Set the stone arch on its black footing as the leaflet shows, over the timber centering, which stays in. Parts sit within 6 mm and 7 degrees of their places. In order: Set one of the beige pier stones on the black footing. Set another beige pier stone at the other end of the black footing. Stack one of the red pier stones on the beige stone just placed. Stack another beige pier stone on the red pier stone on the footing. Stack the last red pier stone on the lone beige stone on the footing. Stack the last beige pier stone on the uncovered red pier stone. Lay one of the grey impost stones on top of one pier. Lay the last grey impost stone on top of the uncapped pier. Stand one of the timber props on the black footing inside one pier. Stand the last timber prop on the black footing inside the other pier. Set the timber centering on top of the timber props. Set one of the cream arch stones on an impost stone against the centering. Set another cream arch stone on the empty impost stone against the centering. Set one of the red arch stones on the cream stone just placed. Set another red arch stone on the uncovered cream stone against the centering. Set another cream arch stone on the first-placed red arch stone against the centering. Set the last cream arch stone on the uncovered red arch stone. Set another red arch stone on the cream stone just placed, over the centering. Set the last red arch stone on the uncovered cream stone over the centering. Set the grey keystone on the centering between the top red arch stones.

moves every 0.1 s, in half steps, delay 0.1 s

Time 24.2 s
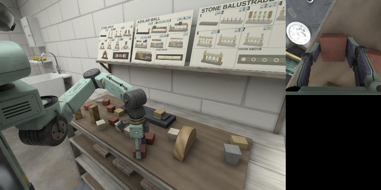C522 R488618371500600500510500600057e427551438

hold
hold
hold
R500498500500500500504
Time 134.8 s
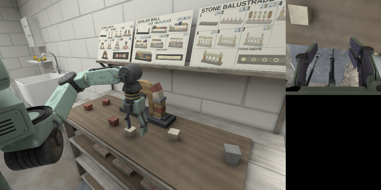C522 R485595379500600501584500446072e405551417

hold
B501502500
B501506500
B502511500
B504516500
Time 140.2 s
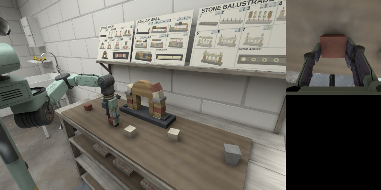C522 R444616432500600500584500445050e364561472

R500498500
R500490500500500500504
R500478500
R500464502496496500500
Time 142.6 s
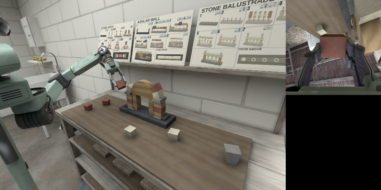C522 R458564461544570444587484547050e354561471

R536486544476472496500e510508504
R536492544478472496500
R536498544478472496500
R534504536480474496500
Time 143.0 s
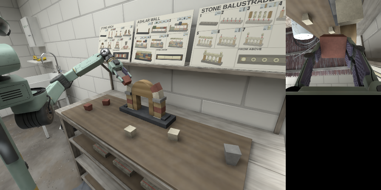C522 R466562471557558442574492567050e356563471

R528508530482478496500e500516502
R520506522488486496500
R510502512494492498500
R506500504
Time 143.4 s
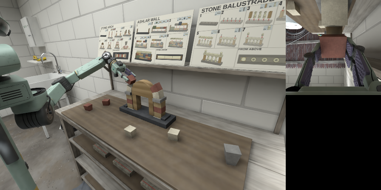C522 R472563476566550444564499576050e357567472

R500500500500498500500
hold
hold
R500498500
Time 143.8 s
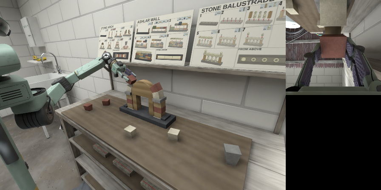C522 R472563477567550445563500577050e357567472

hold
hold
R502498498
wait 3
R498506498498500500500
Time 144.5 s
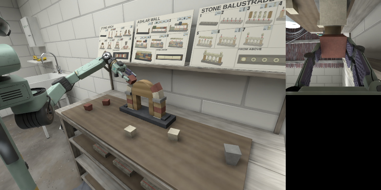C522 R473563476567550445563500577050e357567472

R500514498
R502518498
R502518496500502498500
R502516498
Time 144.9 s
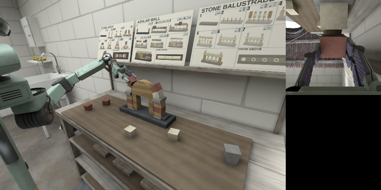C522 R473566476567550445563500577050e357569472

R502512498
R502506498
R502504498500498500513
hold
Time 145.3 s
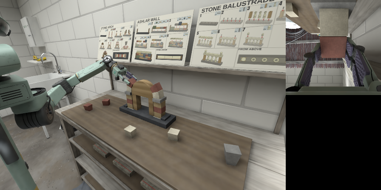C522 R473569476567549444564500577050e357571472

hold
hold
R498500502
R492496506e498492500
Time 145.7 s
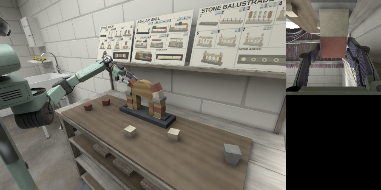C522 R473569475568549445563500577063e356572472

R484488512500500500509e492486498
R470474522500498502500e486482496
R462462524500492502500e474478492
R476442498498478504500e456462484
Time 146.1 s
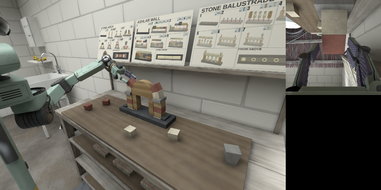C522 R470566478568549445563500578067e354569472

R500428460498468506500e450446478
R520434430500466506500e456430474
R536454416500464506500e460420468
R546472410498462506500e470412464
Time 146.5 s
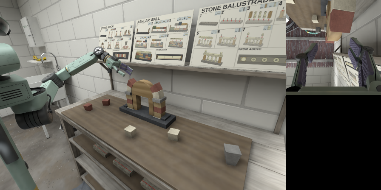C522 R468552471576552460545502589072e345558467

R548484408498464506500e490422470
R548496406498464506500e508436478
R550506406498464504500e524432478
R552514408498464504500e538422474
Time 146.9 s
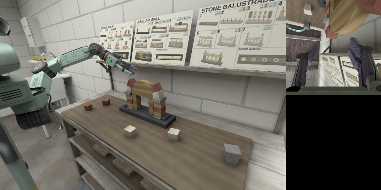C522 R479548451581556483518505598072e342540461

R552520406498464506500e556414470
R552528408498462506500e580426478
R552536412498462506500e608460500
R550540416498464506500e636492516
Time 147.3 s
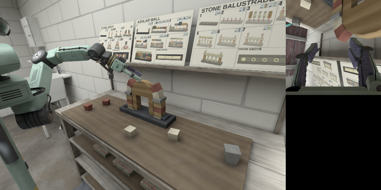C522 R490553430580560505489506599072e355522455

R550546416498462504500e660504512
R550550418498462504500e672506495
R548554422500462506500e674512475
R546560424500462506500e678528461
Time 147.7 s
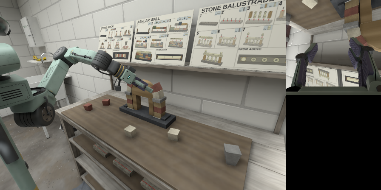C522 R501563412573563526462506592072e388522456

R546564428498462506500e674550451
R544570432498462506500e656552436
R542576434498464506500
R542578438500464506500
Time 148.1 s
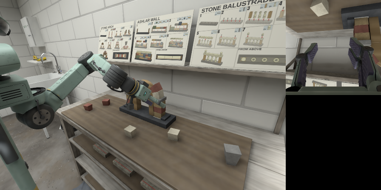C522 R511577396560567545437505577072e425531444

R540582444500464506500
R538584454498466506500e584550416
R534578468498470506500e562548432
R524558486498478504500
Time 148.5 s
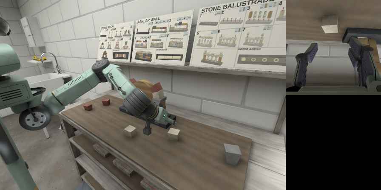C522 R520595384542569559418502557072e447540424

R514536500498488502500
R506516504498494500500
hold
hold
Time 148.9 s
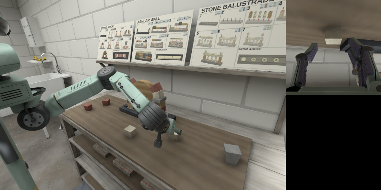C522 R523604382533570563411500546072e453546418

R504508508
R510520518500502502500
R518534532
R520542540498500500492e496518520
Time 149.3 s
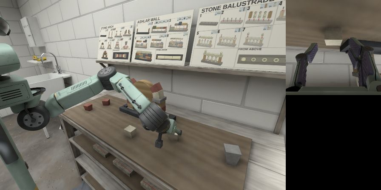C522 R524605383533570563412500547072e453548419

R518540536e496514518
R516532532500502500487
R510522520
R506514512
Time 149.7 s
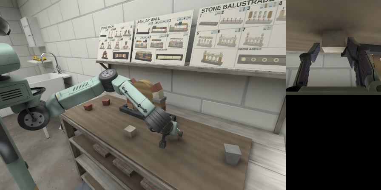C522 R529614392533571562412500547058e453551423

hold
hold
R500500500500500500485
R500500500
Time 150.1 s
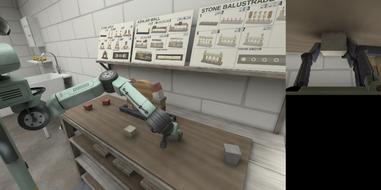C522 R529616393533571562412500548058e453553423

hold
hold
hold
R500500500500500500493
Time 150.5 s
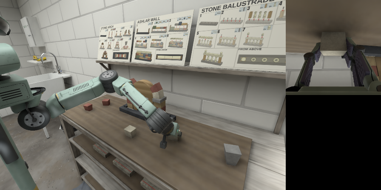C522 R529616394533571562412500548050e453553423

R500498500
R500490500
R500478500
R500462500500506502500
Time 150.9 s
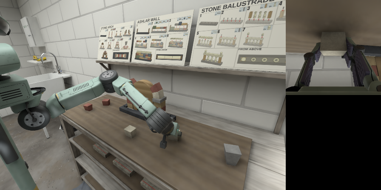C522 R530615394533571562412500548050e453552423

R498450502500512506500e484468510
R498442504498520510500e476462518
R496438510496528512500e466462532
R494438516496532514500e462464536
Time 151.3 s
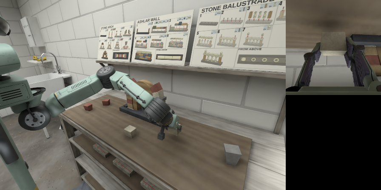C522 R529605394536573558417496556050e449546426

R492438518498532516500e464482540
R492440520498532516500e468500542
R492440526498532514500
R490440528496532514500
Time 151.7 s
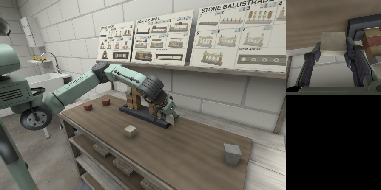C522 R528592398540579547434489575050e441542435

R488442526496532516500e468500536
R488444530498532516500e474512534
R488448534498532514500
R486446534498532514500
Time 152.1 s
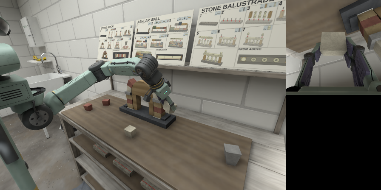C522 R525579404541585534456485589050e434542443

R486446534498532514500
R486448536498534516500
R484452540496532516500
R484452542496532516500
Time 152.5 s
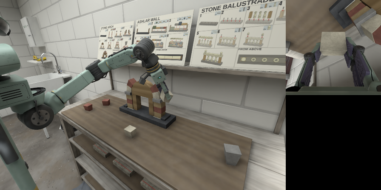C522 R522567412538590522482484597050e429541448

R482452542498534514500
R482456544498534514500e486486504
R482460546498532514500e490484500
R480462550498532516500e490482496
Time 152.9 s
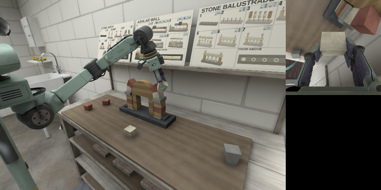C522 R518557421532594511509486599050e426539449

R478466552498532516500e492480494
R478472554498532514500e496486494
R478480556498532514500e500492494
R476492558498532516500
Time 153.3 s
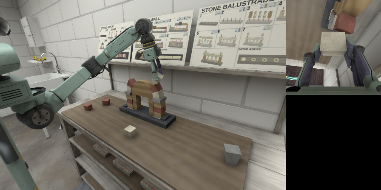C522 R514550433522598502535491593050e424536449

R478504556498532514500
R482520546498530512500
R488530530500524512500
R494526516500516508500
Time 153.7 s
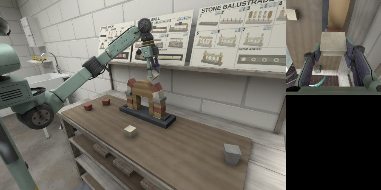C522 R509551445511599495557498582050e425537448

R498516506500510506500
hold
R500502498
hold
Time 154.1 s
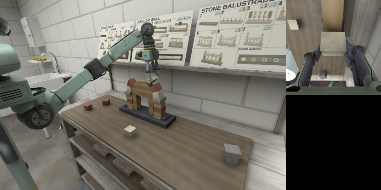C522 R509555447506600494564501577050e427539448

R500498500
R500498500
R500504498
R502512498500500498500
